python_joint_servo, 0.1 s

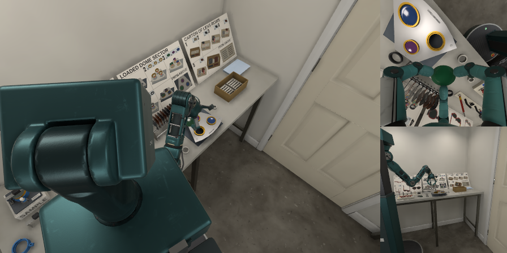R joints 45 32 103 -10 -96 -168, 413 -355 145, 0 1 -100, -48 87 1, 43, tips 0 -30 137, 26 15 136, -26 15 136. Torso joints 714. Base. Camera -91 -41 965, 48 -30 -82, -51 -86 2
arm.servo_j([0.781, 0.553, 1.801, -0.173, -1.680, -2.934])
arm.gripper.move(0.043)
arm.move_thumb(0.000, -0.030, 0.137)
arm.move_index(0.026, 0.015, 0.136)
arm.move_middle(-0.026, 0.015, 0.136)
torso.move(0.714)
base.move(0.000, 0.000, 0.000)

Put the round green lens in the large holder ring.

arm.servo_j([0.841, 0.563, 1.624, -0.169, -1.506, -2.921])
arm.gripper.move(0.028)
arm.move_thumb(0.000, -0.028, 0.136)
arm.move_index(0.023, 0.013, 0.134)
arm.move_middle(-0.024, 0.014, 0.135)
